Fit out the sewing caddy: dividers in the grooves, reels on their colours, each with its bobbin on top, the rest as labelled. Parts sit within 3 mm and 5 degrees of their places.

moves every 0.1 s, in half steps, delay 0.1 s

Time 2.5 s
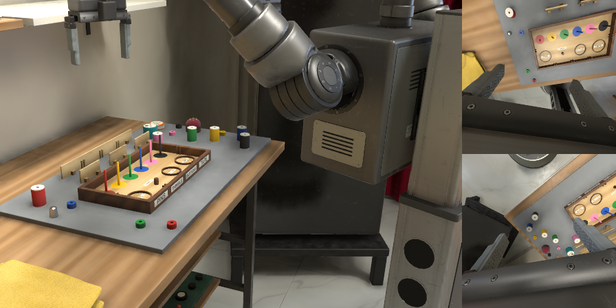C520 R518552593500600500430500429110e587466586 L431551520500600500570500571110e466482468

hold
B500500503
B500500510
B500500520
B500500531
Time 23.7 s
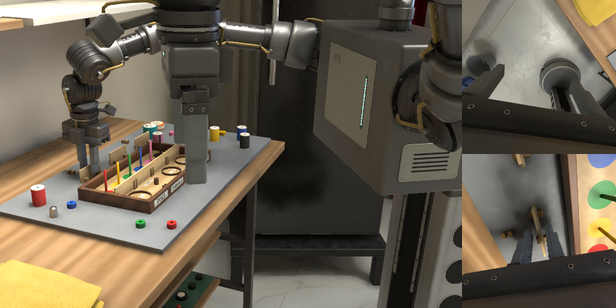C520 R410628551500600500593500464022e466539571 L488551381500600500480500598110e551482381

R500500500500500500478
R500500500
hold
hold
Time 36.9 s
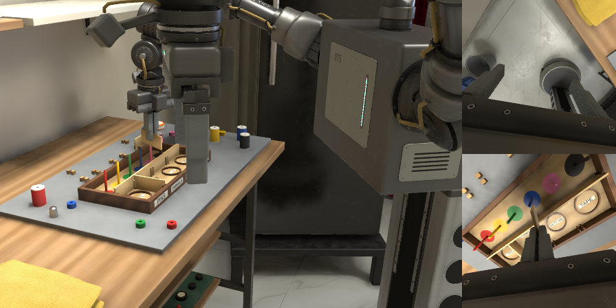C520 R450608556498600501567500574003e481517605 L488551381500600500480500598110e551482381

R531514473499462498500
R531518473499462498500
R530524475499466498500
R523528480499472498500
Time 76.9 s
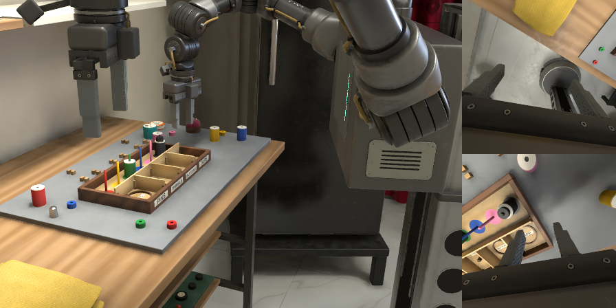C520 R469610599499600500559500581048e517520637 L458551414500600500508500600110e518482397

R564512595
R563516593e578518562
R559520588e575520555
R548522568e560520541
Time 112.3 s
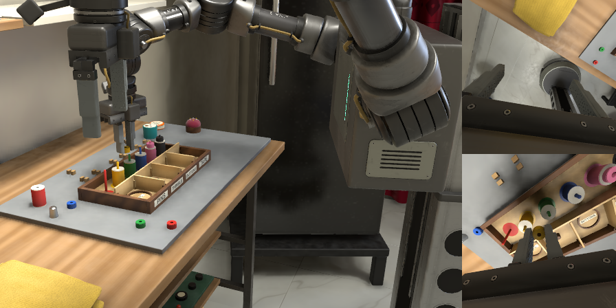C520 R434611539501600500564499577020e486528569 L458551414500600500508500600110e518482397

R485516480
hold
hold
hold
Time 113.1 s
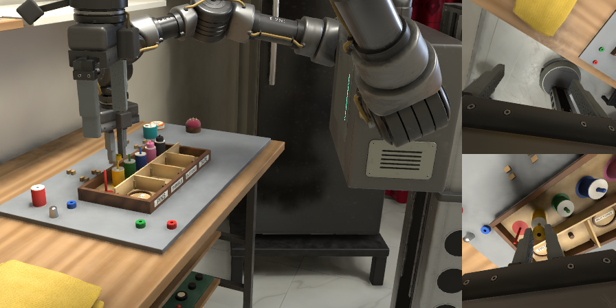C520 R432613536500600500564500577020e486531565 L458551414500600500508500600110e518482397

R501522502
R500532500
R500536500
R500530500
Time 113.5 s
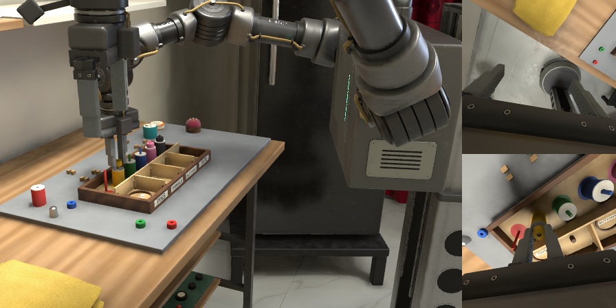C520 R431617536500600500564500576020e485533565 L458550414500600500508500600110e518482397

hold
hold
R500506500
R500502500500500500510
R500500500500500500508
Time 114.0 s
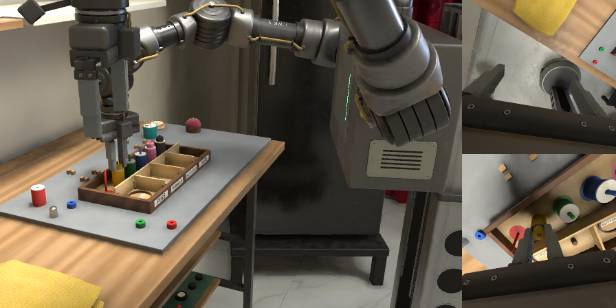C520 R432619536500600500564500577020e485535565 L458551414500600500508500600110e518482397

hold
hold
R500496500
R500474500
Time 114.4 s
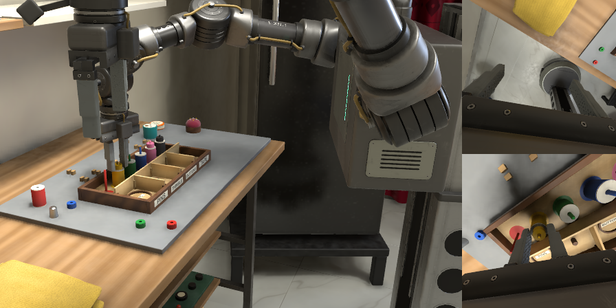C520 R432619536500600500564500577028e485534565 L458551414500600500508500600110e518482397

R502454499
R518452496
R536470494e507464533
R546496491e506472538
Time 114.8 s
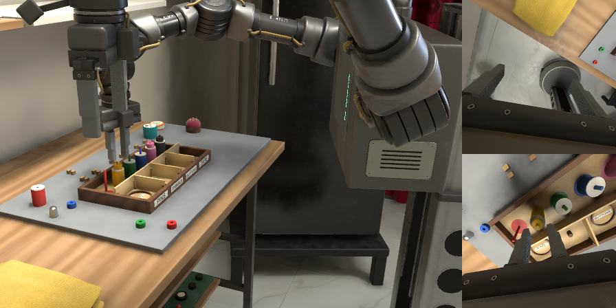C520 R435611536500600500564500576028e486528568 L458551414500600500508500600110e518482397

R546512491e505482534
R532516494e503492520
hold
hold
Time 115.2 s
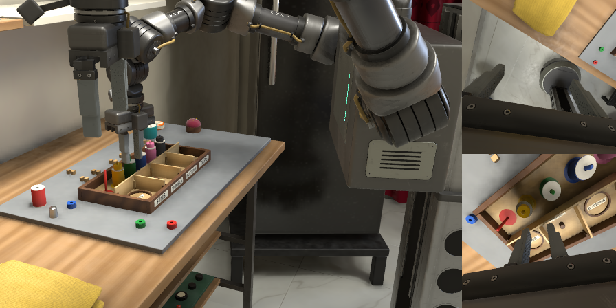C520 R441613534500600500564500577028e487526573 L458551414500600500508500600110e518483397

hold
hold
B500500503
B500500512
B500500526
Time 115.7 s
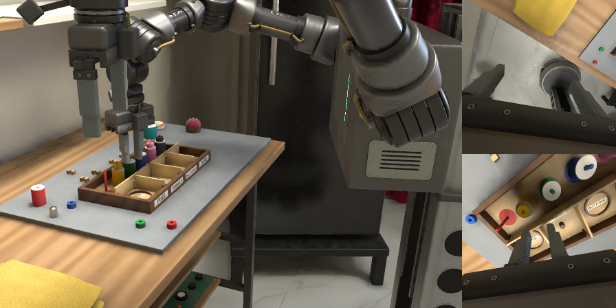C520 R441613534500600500564500577028e487525573 L458551414500600500508500600110e519483397

L503500495 B500500540
R501498496 B500500552
R501498496 B500500562
B500500570
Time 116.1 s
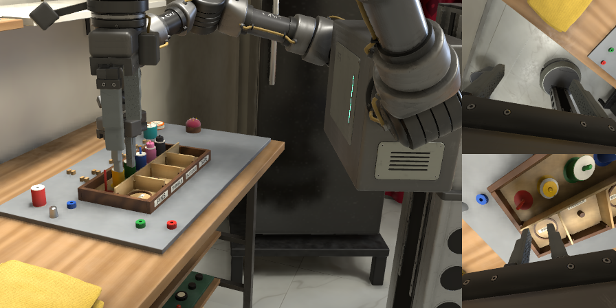C520 R438613515500600500554500584028e478525556 L471551397500600500495500600110e536482387

R501500497 L502500499 B500500575
B500500578
B500500577
B500500575
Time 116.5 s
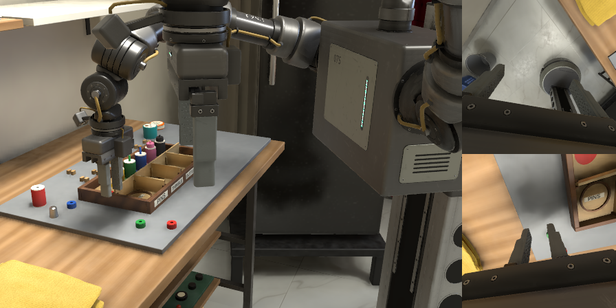C520 R440613481500600500534500594028e469526529 L497551374500600500474500596110e564483378

B500500569
B500500562
B500500552
R499500503 B500500541
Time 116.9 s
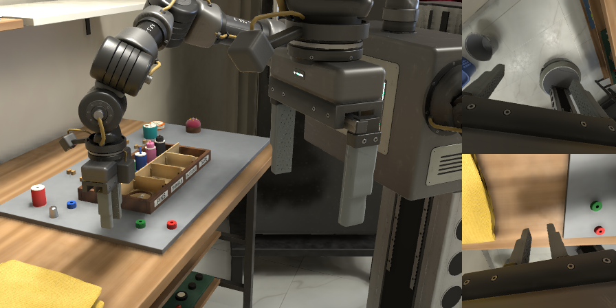C520 R447613455500600500517500598028e467526511 L522551359500600500457500590110e583483375

B500500528
R497500505 L497498503 B500500513
L495498504
hold
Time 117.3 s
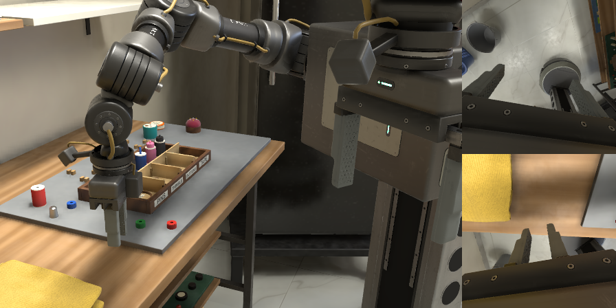C520 R452613442500600500508500600028e467526500 L535551353500600500449500586110e594483375

R499500503
hold
hold
hold
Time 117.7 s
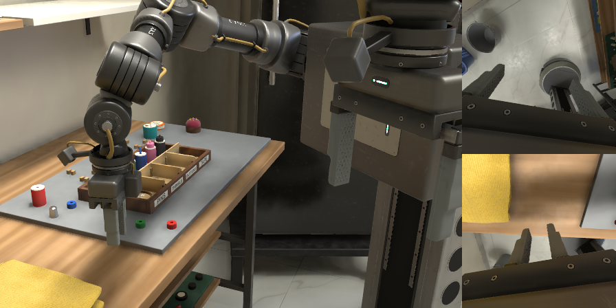C520 R451613443500600500509500600028e466526501 L534550354500600500449500586110e593482375

hold
R501496523500500500511
R501492548
R502498582
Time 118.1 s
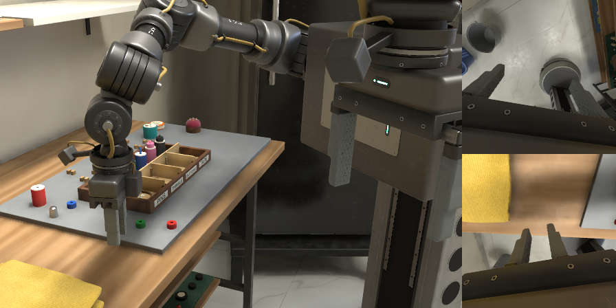C520 R451613446500600500509500600028e464524506 L534551354500600500449500586110e593482375

R504510604
R506520616
R506524616
R505528614e470506605
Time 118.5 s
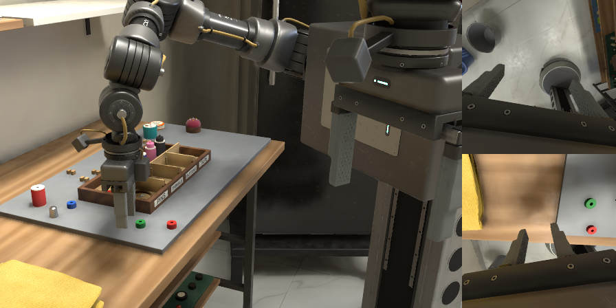C520 R452614463499600500509500600039e457524521 L534550354500600500449500586110e593482375

R505528608
R504526585
R503522560
R502516531
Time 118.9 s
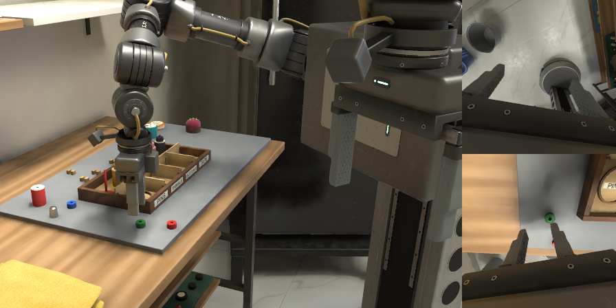C520 R453620486499600499509501600039e451527543 L534550354500600500449500586110e593483375

hold
hold
hold
hold
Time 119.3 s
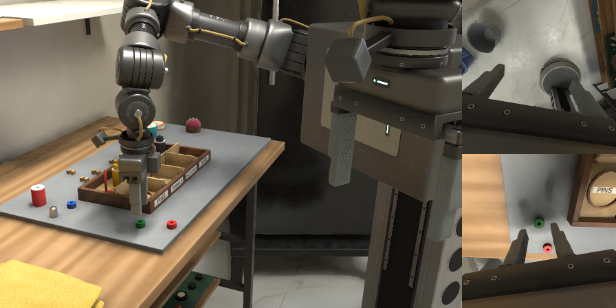C520 R453622488500600500509500600039e451527544 L534551354500600500449500586110e593483375

R500520500
R500542500
R501550502
R500542500
